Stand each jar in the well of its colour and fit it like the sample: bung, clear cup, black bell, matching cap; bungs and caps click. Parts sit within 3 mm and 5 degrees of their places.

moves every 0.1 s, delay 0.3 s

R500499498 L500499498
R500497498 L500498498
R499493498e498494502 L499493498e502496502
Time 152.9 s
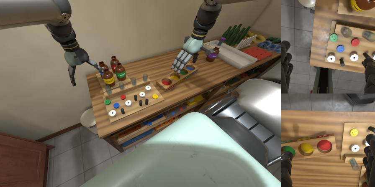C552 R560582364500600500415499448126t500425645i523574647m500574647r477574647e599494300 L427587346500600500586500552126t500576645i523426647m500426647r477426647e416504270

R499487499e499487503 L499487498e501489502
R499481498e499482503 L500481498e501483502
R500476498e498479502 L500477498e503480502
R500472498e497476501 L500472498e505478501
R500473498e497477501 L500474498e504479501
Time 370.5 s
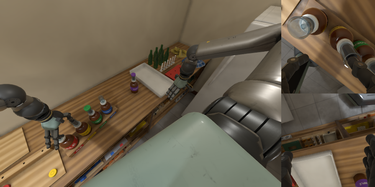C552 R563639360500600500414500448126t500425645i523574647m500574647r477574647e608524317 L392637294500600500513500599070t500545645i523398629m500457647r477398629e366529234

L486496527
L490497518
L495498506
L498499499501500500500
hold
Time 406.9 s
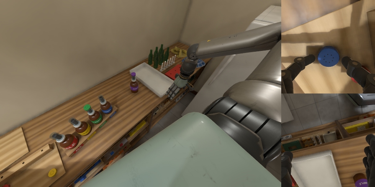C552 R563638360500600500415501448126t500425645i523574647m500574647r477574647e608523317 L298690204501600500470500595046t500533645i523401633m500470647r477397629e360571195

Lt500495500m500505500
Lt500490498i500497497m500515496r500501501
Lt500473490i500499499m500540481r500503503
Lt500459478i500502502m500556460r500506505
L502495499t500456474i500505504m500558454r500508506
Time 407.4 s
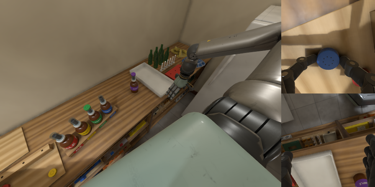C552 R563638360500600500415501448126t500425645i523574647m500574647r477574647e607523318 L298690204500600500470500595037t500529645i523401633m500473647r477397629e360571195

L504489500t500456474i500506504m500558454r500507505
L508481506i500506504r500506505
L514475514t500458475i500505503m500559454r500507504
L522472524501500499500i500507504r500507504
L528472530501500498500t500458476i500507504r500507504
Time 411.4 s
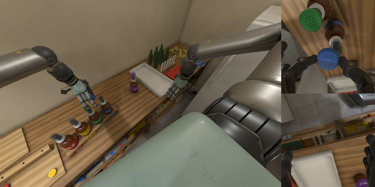C552 R563639360500600500414501448126t500425645i523574647m500574647r477574647e607523317 L420626341524597506471501596033t500526644i523422645m500475646r477422645e384538264

L502500501
hold
hold
hold
hold
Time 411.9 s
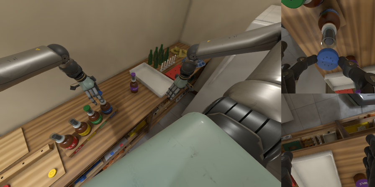C552 R563638359500600500415500448126t500425645i523574647m500574647r477574647e607523316 L426627349524597508470500596033t500526644i523422645m500475646r477422645e393539271

L499499497
hold
hold
hold
L495508497499500499500
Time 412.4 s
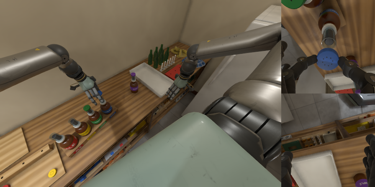C552 R563639359500600500414500448126t500425645i523574647m500574647r477574647e607523316 L426627348524597508470500596033t500526644i523422645m500475646r477422645e392539271

L492516497
L493518497
L494514497
L497509497
L500503498
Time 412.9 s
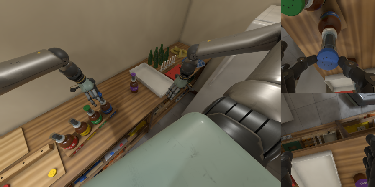C552 R563638359500600500415500448126t500425645i523574647m500574647r477574647e607523317 L424632348525597507470501596033t500526644i523422645m500475646r477422645e392541271

L504500499
L507500500
L505501500
L502502499500500501500
L501502499498500507500
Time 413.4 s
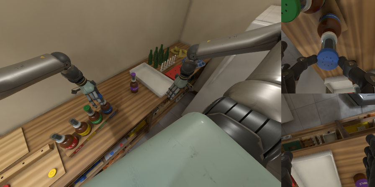C552 R563638359500600500415500448126t500425645i523574647m500574647r477574647e607523317 L425635348525596507470501596033t500526644i523422645m500475646r477422645e393544272

L502501499496500513500
L503500500495500516500
L502500499495500516500
L501499498497500510500
hold
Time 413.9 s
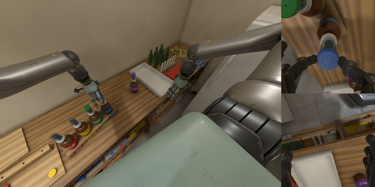C552 R563638359500600500415501448126t500425645i523574647m500574647r477574647e608523317 L426637349513599503470501595033t500526644i523422645m500475646r477422645e399542276

hold
hold
hold
hold
hold
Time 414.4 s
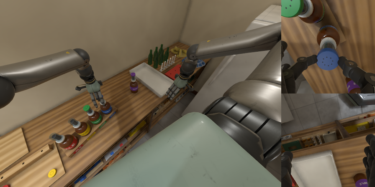C552 R563638359500600500415501448126t500425645i523574647m500574647r477574647e607523317 L425637348501600499470501595033t500526644i523422645m500475646r477422645e407541280

L502499498
hold
hold
hold
hold
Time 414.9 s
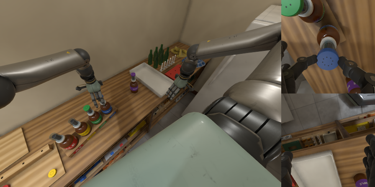C552 R563639359500600500414500448126t500425645i523574647m500574647r477574647e607523316 L426637348501600499470501595033t500526644i523422645m500475646r477422645e407541280

hold
hold
hold
L499501498
L499504498
L499508498
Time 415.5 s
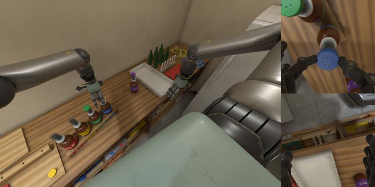C552 R563639359500600500415500448126t500425645i523574647m500574647r477574647e607523316 L426637348501600499470501595033t500526644i523422645m500475646r477422645e407541280

L499510498
L499513498
L499514498
L499512498
L500505498
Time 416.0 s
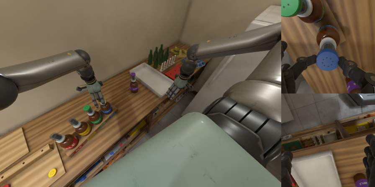C552 R563639360500600501414500448126t500425645i523574647m500574647r477574647e606523318 L425638350501600500470501595033t500525643i523422645m500474646r477422645e408542282

L500499497
L500499497
hold
L500499497
hold
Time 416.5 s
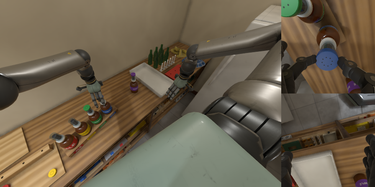C552 R563639360500600500414500448126t500425645i523574647m500574647r477574647e607523317 L425638349501600499470502595033t500525643i523422645m500474646r477422645e408542281

hold
Lt500467484m500551470
Lt500488496m500520494
Lt500501500m500500501
hold
Lt500501500m500501500
Lm500500499
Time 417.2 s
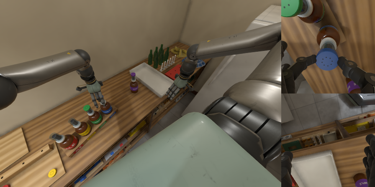C552 R563638359500600500415500448126t500425645i523574647m500574647r477574647e607523317 L425638349501600499470502595035t500525643i523422645m500473646r477422645e408541280

Lt500502500m500498499
Lt500507500i500492496m500494499r500492496
Lt500510501i500484491m500492500r500484491
Lt500509501i500483490m500495500r500483490
Lt500505501i500484490r500485490
Li500490492r500490492
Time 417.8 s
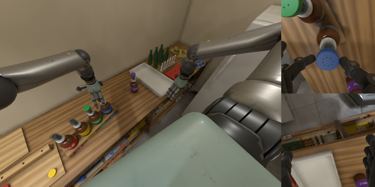C552 R563638359500600500414500448126t500425645i523574647m500574647r477574647e607523316 L425638348501600499470501595045t500530644i523419643m500468646r477418643e408541280

L499498498i500493494r500493494
L499493498
L498486496i500497498r500497498
L495482493500499500500
L490481488500497500500e491483493
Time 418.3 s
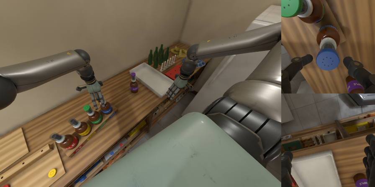C552 R563638359500600500415500448126t500425645i523574647m500574647r477574647e607523316 L425637348501600499470501595055t500537645i523399630m500465646r477399630e407541280

L481483478500493500500e479480485
L472484469500490500500e468482477
L465488463500488500500
L462490461500486500500
L461495459500485500500
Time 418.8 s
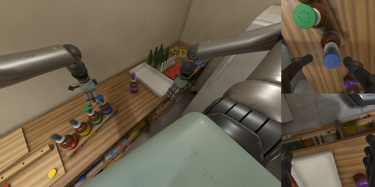C552 R563639359500600500414500448126t500425645i523574647m500574647r477574647e607523316 L417628340500600499461501592055t500537645i523397629m500465646r477397629e396532272

L462498460500485500500e469493466
L463499461499484500500e474491466
L463500461499483499500e475496465
L462501459500483500500
L461501459500483500500
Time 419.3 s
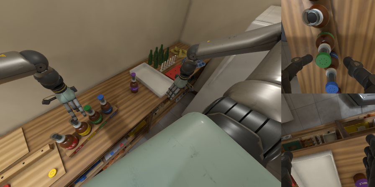C552 R563639360500600500415500448126t500425645i523574647m500574647r477574647e608523317 L399626322500600500440500580055t500537645i523397629m500465646r477397629e380529257

L461500460500483500500
L462500460500482500500
L462501460500482500500
L462501460499482500500e488504461
L463501461499482500500e491503463
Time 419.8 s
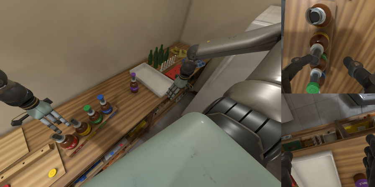C552 R563639360500600500415500448126t500425645i523574647m500574647r477574647e608523317 L376626299501600500415500553055t500537645i523397629m500465646r477397629e364530230

L463502461500482500500
L463507461500482501500
L464514462500483501500
L467522465500485500500
L469528468500485500500
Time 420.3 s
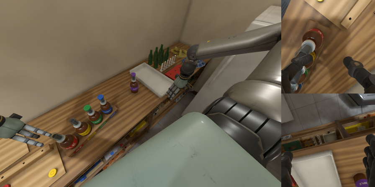C552 R563639360500600500414500448126t500425645i523574647m500574647r477574647e607524317 L355628278501600500402501521055t500537645i523397629m500465646r477397629e358534208

L470532469499486501500
L470533469500486501500
L470532469500487500500
L470532468500487500500
L471531469500487501500
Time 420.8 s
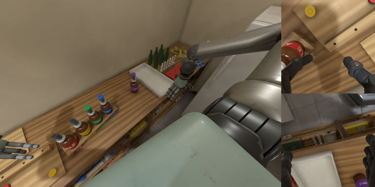C552 R563639360500600500414501448126t500425645i523574647m500574647r477574647e608524317 L338644261501600500400501493055t500537645i523397629m500465646r477397629e357543196

L470532468500487501500
L470532468500487501500
L471532469500488501500
L470532469500489501500
L471531470501489501500
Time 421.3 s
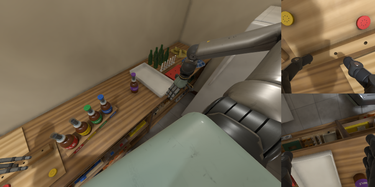C552 R563639360500600500415501448126t500425645i523574647m500574647r477574647e608524318 L323660246501600500404501471055t500537645i523397629m500465646r477397629e357549193

L473529471501490501500
L476527473500491500500
L481523481500493500500
L487518487500496501500
L494509493
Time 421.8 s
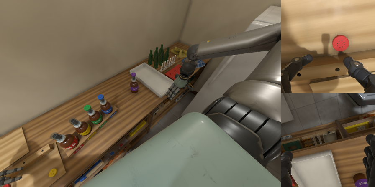C552 R563639360500600500414501448126t500425645i523574647m500574647r477574647e608524318 L307677230500600500412500452055t500537645i523397629m500465646r477397629e358559196

hold
hold
hold
hold
hold
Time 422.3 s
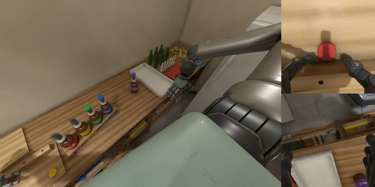C552 R564639360500600500414501448126t500425645i523574647m500574647r477574647e608524317 L302684225500600500415500447055t500537645i523397629m500465646r477397629e359566201

L501500500500499500500
hold
L501499500
hold
hold
hold
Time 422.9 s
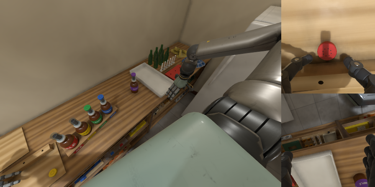C552 R563639360500600500414501448126t500425645i523574647m500574647r477574647e608524318 L302684225500600500415500447055t500537645i523397629m500465646r477397629e358566201

L502505499t500497500m500503500
L504512498t500495500m500504500
L504516498m500504500
L502515499t500495500m500505500
L501509500t500495500m500504500
Lm500504500
L501499499t500495500m500504500
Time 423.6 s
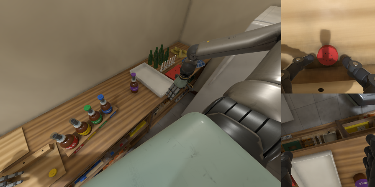C552 R563639360500600500415501448126t500425645i523574647m500574647r477574647e608524318 L302689225500600500415500447049t500534645i523397629m500467646r477397629e359569202

Lt500495500m500504500
Lm500504500
Lt500492498m500513497
Lt500475490i500503503m500538482r500503503
Lt500461479i500506505m500555462r500506505
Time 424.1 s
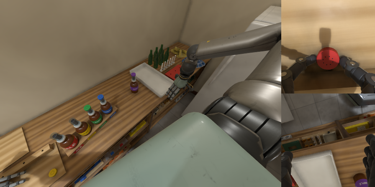C552 R563639360500600500414501448126t500425645i523574647m500574647r477574647e608524318 L302691225500600500415500447039t500528645i523397629m500472646r477397629e359571204

L501496500t500457475i500508506m500557456r500508506
L502490500t500457474i500507505m500558456r500507505
L506483503501501500500t500458475i500506505r500506505
L512475507t500458476i500507504r500507504
L520468513501502501500i500507504r500507504
L527465519502503501500i500504503r500504503
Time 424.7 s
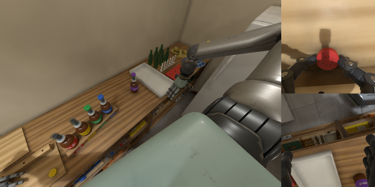C552 R564639360500600500414501448126t500425645i523574647m500574647r477574647e608524317 L303689225500600500415500447033t500525643i523406636m500474645r477406636e359570203

L532464524503504501500
L533465524502504501500
L532465525502504501500
L532465525503504501500
L532465525503504501500
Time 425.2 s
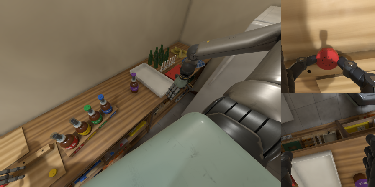C552 R563639360500600500415501448126t500425645i523574647m500574647r477574647e608524318 L315671235498600504412500452033t500525643i523413641m500474645r477413641e358557188

L533464525503505501500
L533464525503505501500
L532465524503505501500
L532465524504505501500
L533465525504505500500
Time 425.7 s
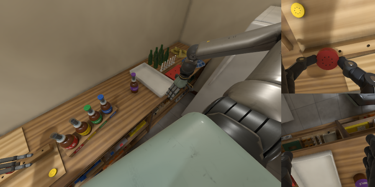C552 R563639360500600500414501448126t500425645i523574647m500574647r477574647e608524318 L333652249495599509409499459033t500525643i523411640m500474645r477411640e360552179

L533467525503505500500e498490510
L535469526503505501500e497487515
L537476528504505501500
L540485531504505501500
L540493531504505500500
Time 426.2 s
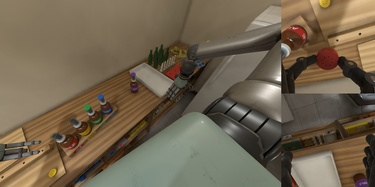C552 R563638360500600500414501448126t500425645i523574647m500574647r477574647e607523318 L352632265494598517405499469033t500525643i523411640m500474645r477411640e360546181

L538497529503505500500
L532498524503504500500
L526498519503503500500
L516499511502502500500
L506499503
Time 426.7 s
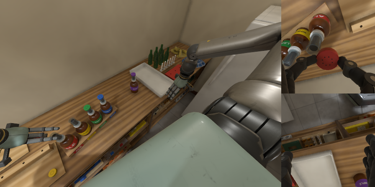C552 R563638360500600500414501448126t500425645i523574647m500574647r477574647e607523317 L371627280494597523403500477033t500525643i523411640m500474645r477411640e358544192

hold
L500499498
hold
L500504497
L500513494
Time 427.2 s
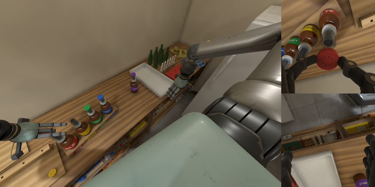C552 R563638360500600500415501448126t500425645i523574647m500574647r477574647e607523317 L377627284495597525402500479033t500525643i523411640m500474645r477411640e357543198

L500517492501500499500
L500516493
L500512495
L500506497
L500502501
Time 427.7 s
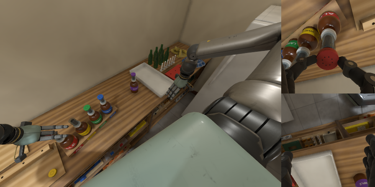C552 R563638360500600500414500448126t500425645i523574647m500574647r477574647e607523317 L377633282496596526402501479033t500525643i523411640m500474645r477411640e357546196

L500501506
L499500506
L499501503e500496507
L500502500496501499500
L499502501489501498500
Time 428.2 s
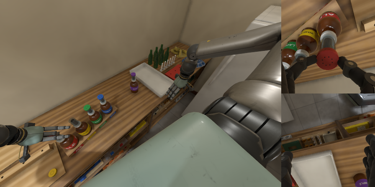C552 R563638360500600500415501448126t500425645i523574647m500574647r477574647e607523317 L376635284496596526402501479033t500525643i523411640m500474645r477411640e357547197

L499501501484500497500
L500500502483500497500
L500500501487500497500e505491535
hold
hold
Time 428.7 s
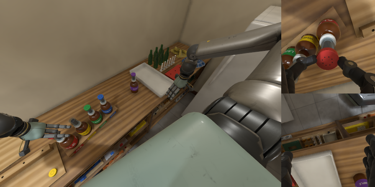C552 R563638360500600500415501448126t500425645i523574647m500574647r477574647e607523318 L376637284499600509402501479033t500525643i523411640m500474645r477411640e357544209

hold
L500499497500500500500
hold
hold
L500505500
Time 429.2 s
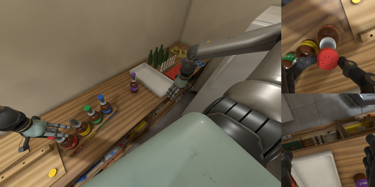C552 R563639360500600501415501448126t500425645i523574647m500574647r477574647e607524317 L376637284501600501402501479033t500525643i523411640m500474645r477411640e358542216

L501509498e501499504
L500511497e502496506
L500514497e502498507
L500513498e501502506
L500511498e500506504
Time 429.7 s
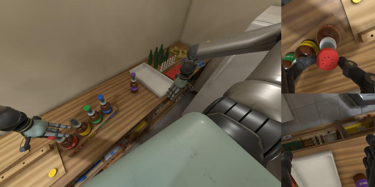C552 R563639360500600500414500448126t500425645i523574647m500574647r477574647e607523317 L376638285501600501402501479033t500525643i523411640m500474645r477411640e358540218

L500505498499500500500e500503502
L500500498
L500499498
hold
hold
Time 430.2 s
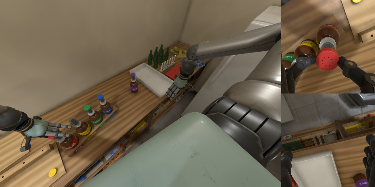C552 R563639360500600500414500448126t500425645i523574647m500574647r477574647e607524318 L376638285501600500402501479033t500525643i523411640m500474645r477411640e359539218

hold
L501500496
L501500495500500501500
L501502496
L500503497
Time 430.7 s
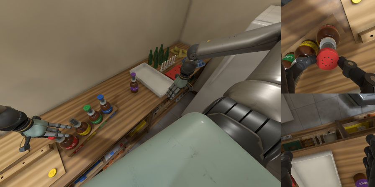C552 R563638360500600500415501448126t500425645i523574647m500574647r477574647e607523317 L376638284501600500402501479033t500525643i523411640m500474645r477411640e359539217

L500502497
L500500497
L500502497
L500503498
L500502497
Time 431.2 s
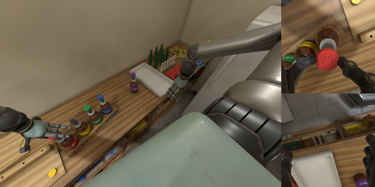C552 R563638360500600500415500448126t500425645i523574647m500574647r477574647e607523317 L377638284500600501402500479033t500525643i523411640m500474645r477411640e358539217

L500500497
L499502497
L499503498
L500502498
L500500497
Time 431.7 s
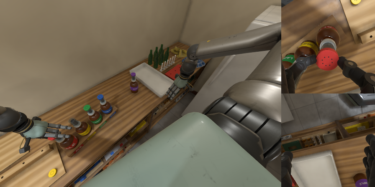C552 R563638360500600500414500448126t500425645i523574647m500574647r477574647e607523317 L377638283500600501402500479033t500525643i523411640m500474645r477411640e359539217

L500502497
L499503498
L500502498
L500500497
L500502497
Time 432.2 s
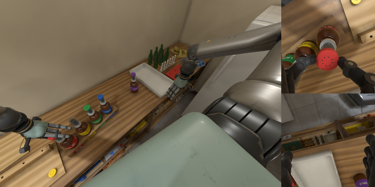C552 R563638360500600500414500448126t500425645i523574647m500574647r477574647e607523317 L377638283500600501402500479033t500525643i523411640m500474645r477411640e359540217

L499503498
L499502499
L498501500500500499500
L498500500
L499500499
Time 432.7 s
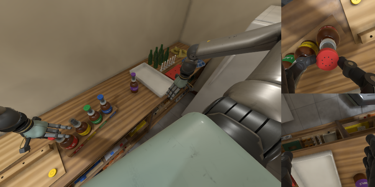C552 R563638360500600500414500448126t500425645i523574647m500574647r477574647e607523317 L376638284500600501402500479033t500525643i523411640m500474645r477411640e358540217

hold
hold
Lt500477491m500536484
Lt500499500m500501500
Lt500501500m500500501
Lm500501500
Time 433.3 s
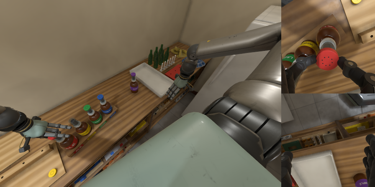C552 R563638360500600500414500448126t500425645i523574647m500574647r477574647e607523317 L376638284501600501402501479034t500525643i523411640m500474646r477411640e359540217

Lt500501500m500501500
hold
Lt500505500i500499499m500497500r500499499
Lt500510501i500493495m500493500r500493495
Lt500511501i500494496m500492500r500494496
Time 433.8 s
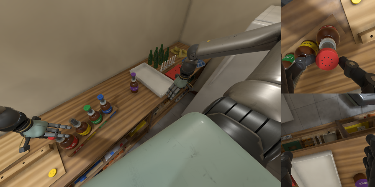C552 R563638360500600500414501448126t500425645i523574647m500574647r477574647e607523317 L376638284501600500402501479039t500527644i523411640m500471646r477411640e359540217

Lt500507501i500489491m500495500r500489491
Li500492494m500499500r500492494
Li500493494r500493494
L500496498i500495496r500495496
L500489498i500497497r500497497
L499484495i500498498r500498498
